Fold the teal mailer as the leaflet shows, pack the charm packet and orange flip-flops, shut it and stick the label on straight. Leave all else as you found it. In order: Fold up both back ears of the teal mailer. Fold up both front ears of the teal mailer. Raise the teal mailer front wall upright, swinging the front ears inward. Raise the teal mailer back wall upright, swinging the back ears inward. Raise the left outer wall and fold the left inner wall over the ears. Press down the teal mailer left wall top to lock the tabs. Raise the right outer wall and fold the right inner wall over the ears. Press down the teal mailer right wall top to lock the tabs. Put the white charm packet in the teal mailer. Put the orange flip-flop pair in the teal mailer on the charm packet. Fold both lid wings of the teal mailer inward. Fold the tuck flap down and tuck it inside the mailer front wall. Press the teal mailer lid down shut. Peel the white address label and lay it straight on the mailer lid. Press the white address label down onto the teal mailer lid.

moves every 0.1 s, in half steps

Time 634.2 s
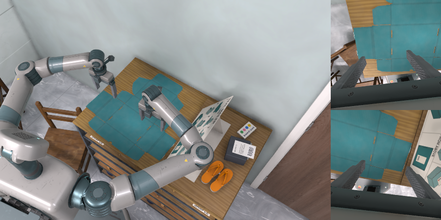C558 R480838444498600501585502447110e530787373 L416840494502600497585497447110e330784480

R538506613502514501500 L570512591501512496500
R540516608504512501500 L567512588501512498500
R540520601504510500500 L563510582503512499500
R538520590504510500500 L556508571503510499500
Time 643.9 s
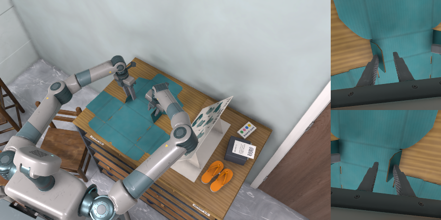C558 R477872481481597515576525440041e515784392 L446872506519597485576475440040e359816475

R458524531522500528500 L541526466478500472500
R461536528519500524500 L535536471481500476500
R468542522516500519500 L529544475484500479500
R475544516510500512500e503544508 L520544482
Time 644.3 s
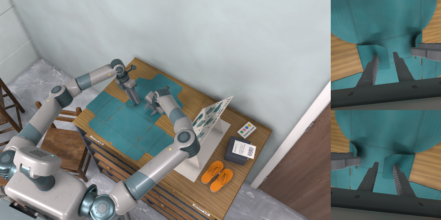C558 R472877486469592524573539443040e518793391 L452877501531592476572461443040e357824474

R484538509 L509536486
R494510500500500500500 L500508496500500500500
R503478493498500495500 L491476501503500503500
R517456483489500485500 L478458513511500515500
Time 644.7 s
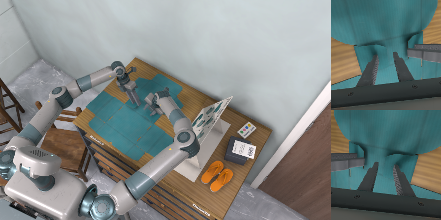C558 R470879486468591525572540444040e518795391 L452879501532591475572459444040e357827474

R532444472480500475500 L463444524520500525500
R543452461472500466500 L450452534528500534500
R550466453469500463490 L441466537529500537490
R549484446470500461500e457448528 L433484534530500539500
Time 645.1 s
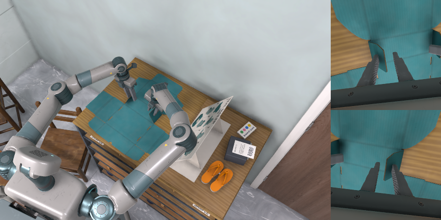C558 R476873481483598513577522440033e514785393 L446873505518598487577478440038e359817474

R538494435472500461500e461452524 L426494521529500537500
R503496420480500473500e477452504 L420496484520500527500
R467494408e498460484 L416494446
R438494399e512464468 L415494416503500503500
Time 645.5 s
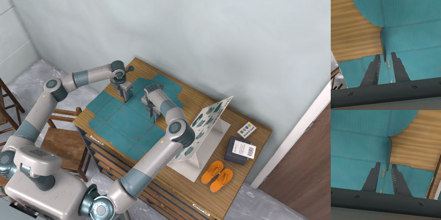C558 R478872468499600501579501438030e510776394 L432872504501600500579499438030e353813476

R428496393500500500540e515470465 L413498402500500500540
R427500388499500502540e516474463 L409502401496500499540
R430506387499500502540e515478465 L406508404496500499540
R435512385501500503540e515480467 L403512407496500499540
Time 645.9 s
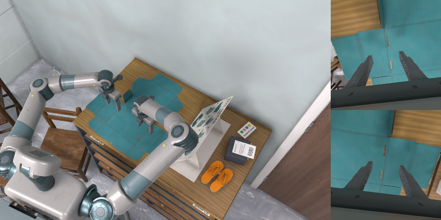C558 R466872450499600502579501438086e513771387 L418873488502600500579499438085e335816480

R437516384501500503538 L401516411496500499539
R441518385e523506473 L403518413494500498500
R444518389499500504500e528524478 L406518417
R450516402 L415518425
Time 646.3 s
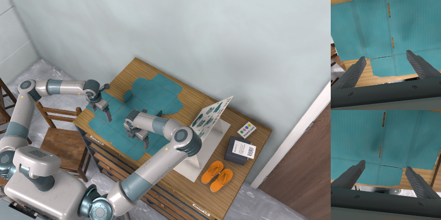C558 R457875431498600503579503438110e516770382 L402876475503600499579497439110e318820480

R459514418 L429514439
R474510445499500502500 L454510459
R486504469
L493502491498500499500
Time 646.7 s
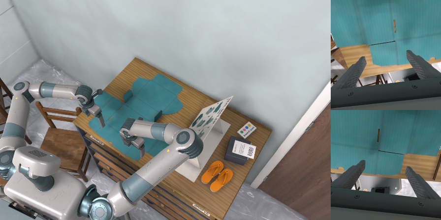C558 R453877423497600502579504438110e518771380 L395877468503600498579497439110e309821479

hold
L499498497
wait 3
L501496498
hold
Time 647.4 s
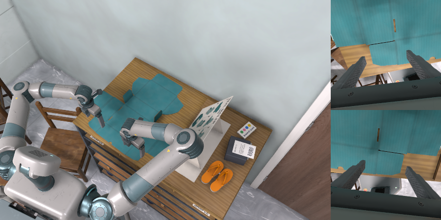C558 R453877423497600502579504438110e518771380 L395877468503600498579496439110e309822479

hold
R499522497 L500522494
R497544497 L501544492
R497554497 L501554492
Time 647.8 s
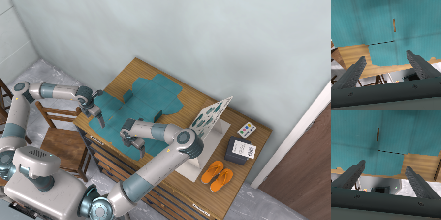C558 R453880422497600502579503438110e518773381 L395880468503600498579496439110e309823479

R496546500 L502546494
R492528503e495518519 L505528493
R489512506e488504519 L508512490
R489502506 L511502489
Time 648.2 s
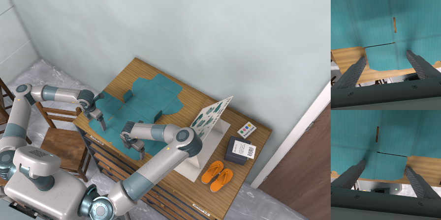C558 R452886423498600502579503438111e517777385 L396886467503600498579497439111e310826478

R486498508 L511500489
R489490506 L508490490
R492478503 L505478493
R492466505 L507466492
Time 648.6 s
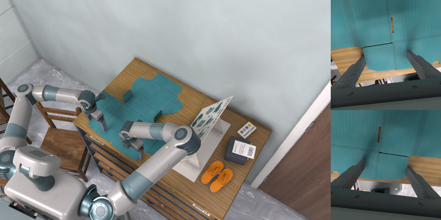C558 R451885424498600501579502438111e516776386 L396885467502600499579497439111e311826479

R489456506 L511458489
R486454509 L514454486
R486458509 L514458486
R501476498 L498476499
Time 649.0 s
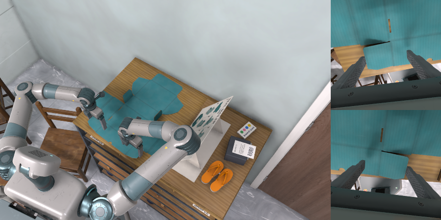C558 R450879424498600501578502438111e515772384 L397879466502600499579498439112e313822479

R517498485 L480500512
R520530482e521522484 L477532515
R511552487e511532504 L486552508
R496548500 L502548494
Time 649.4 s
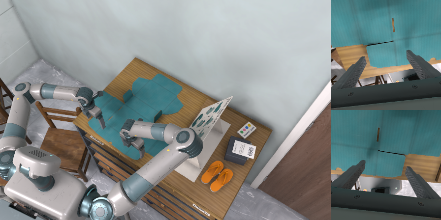C558 R452881423497600502579503438110e518774382 L395881467503600498579496439110e309824479

R486528509 L513526488
R483494511 L516494487
R484470509 L515470484
R480454512504498501500 L518454481499500497500
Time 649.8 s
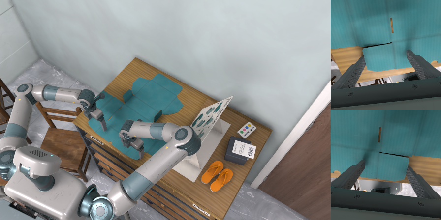C558 R451883424498600501579503438111e516775385 L397883466503600498579497439112e311826479

R474448518505498504500 L524448477497500497500
R473452520508500507500 L526452476494500493500
R471458521508500512483 L526462476491500490482
R471468521511500515500e511496483 L528470477489500485500
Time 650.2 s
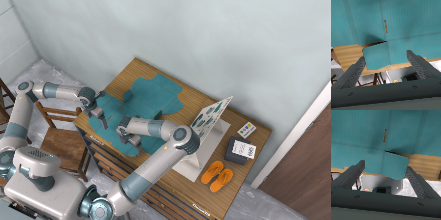C558 R448876426497600503579504438100e515771384 L400875464504600497579495439111e315822480

R472474522513500516475 L526474478487500482464
R470476523513500516500 L528476477487500482500
R465478523513500516475 L532478472487500482460
R462488526516500519500 L536490469486500482474
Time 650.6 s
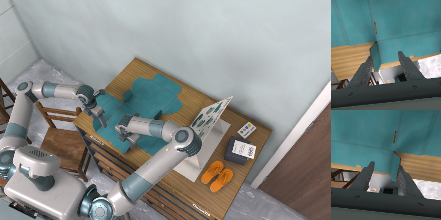C558 R443872430488599509578515439050e517771382 L404872460513599490578484439066e314823479

R460500527517500522490 L538500468483500478473
R459516529520500527500 L541514466480500475500
R458526531520500527500e525556497 L541524466480500473500
R461536528519500524500e523558500 L536536469481500476500
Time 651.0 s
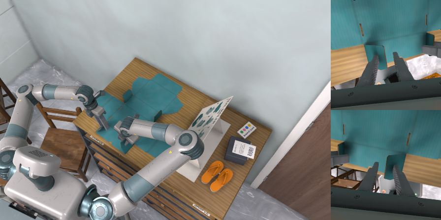C558 R437873435475595519575531442040e520777381 L411873455525595480575468442040e312829478

R468542522516500519500e517556506 L529544475486500480500
R477544515510500512500e508552514 L520546482490500488500
R486538508e503538514 L513538488
R496510500 L502510494500500500500
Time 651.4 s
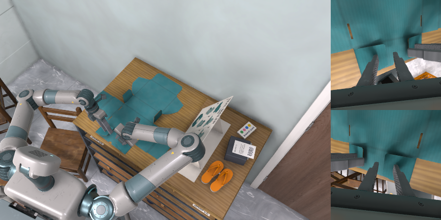C558 R432880438467591526572542444040e522785382 L415880452533591474572458444040e310837476

R505478493497500497500 L493478502505500504500
R520456482489500485500 L480456514511500515500
R532446472480500473500 L467444524520500525500
R545454461472500466500 L452452535526500533500
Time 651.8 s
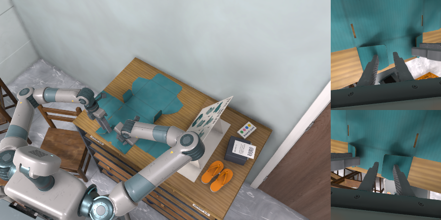C558 R435876436473594521574535442040e520779382 L413876454527594479574465442039e312832478

R551470455469500463490e453428521 L444470541529500537490
R554494450470500461500 L437494540530500539500
R550512448471500463500 L439512537529500537500
R534516462478500472500 L455516523522500528500
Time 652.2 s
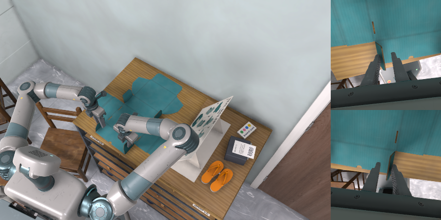C558 R443873429493600505579509439030e513769386 L404873460507600495579491439029e317822480

hold
R505502491 L492502503
hold
hold
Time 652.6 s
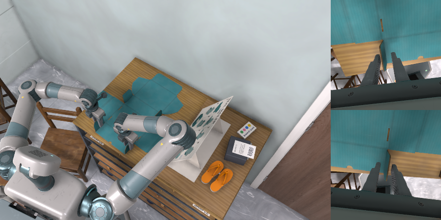C558 R446875427500600500579500438030e511768388 L401875462500600500579500439029e319820480

L499498497
hold
hold
R496506499509500493500 L503496503503500499505
R494514498518500486500 L507494509505500498500
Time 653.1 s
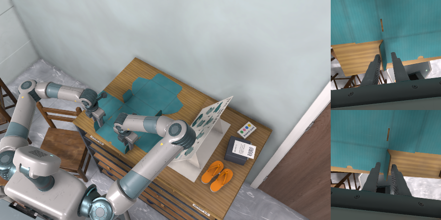C558 R446875426501600501579500438030e510768388 L401875462500600500579500439029e319820480

R493520495528500478500 L509492514506500496500
R493522495528500478470 L509492516506500496500
R494514498521500484500e464490531 L511490517507500494500
L511490517507500494500
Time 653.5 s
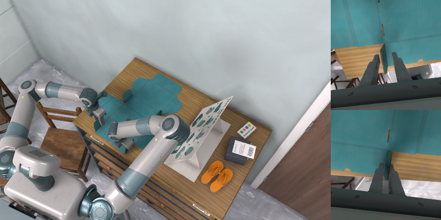C558 R445878426511598513579500438013e504765394 L402874464502600503579500439034e319820480

L511490517507500494500
R498502499499498502500 L509492514506500496500
R498498499488496508500 L500492506506496496500
R494492498476492519500 L490494494505492498500
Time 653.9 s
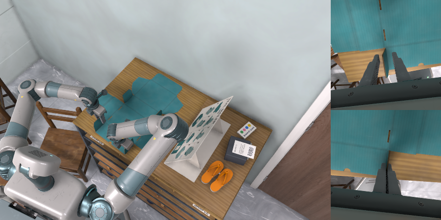C558 R445878426512598515579500439002e503765394 L404872467505600507579500439034e318819480

R492484499465490525500 L480496484503490497500
R490482498460488532500 L477496481503488497500
R489482500457486533500 L475498482503488497500
R489482502457486533500 L472498483503488499500
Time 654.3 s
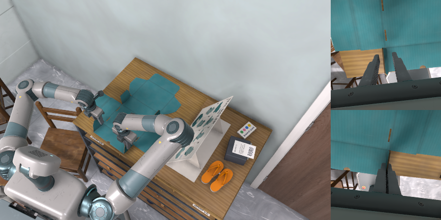C558 R444876426498600494582498443003e509769390 L401872465507599509583500444034e315819480

R488484504458484531500 L472500483503488499500
R487486506456484530500 L473500481503488499500
R487488506456484530500e496568537 L473502481503488499500
R487490506454486530500e487568544 L473502481503488499500
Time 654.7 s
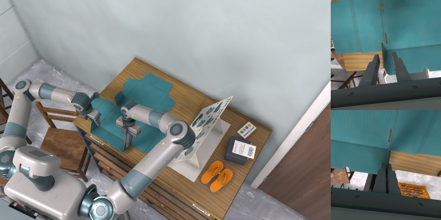C558 R443873427484594470586498449003e511778394 L396872462507599511587500450034e312819479

R486492508454486530500 L470500478503488499500
R486494509455486528500 L469500475503488499500
R486498509453486527500 L467498470503488497500
R485500511454486525500 L465500467503488497500
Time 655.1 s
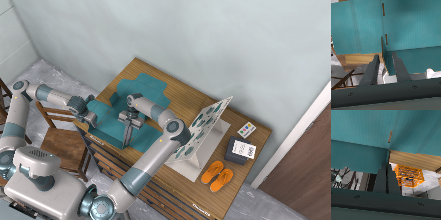C558 R441872429475581446590498456002e507789402 L391872459507599514590500456034e309820479

R483502511454488525500 L464498465504488500500
R483506511457490524500e445584558 L468498466503488499500
R485506505469492520500e458566542 L477498476
Re476540523
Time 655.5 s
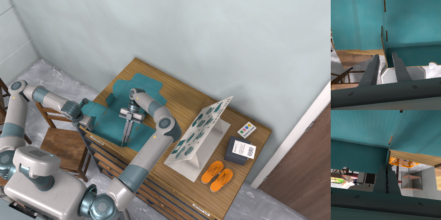C558 R440871432472562426593497462002e498800412 L386872454507598516592499462034e306820479

hold
L498498495499500502485
hold
hold
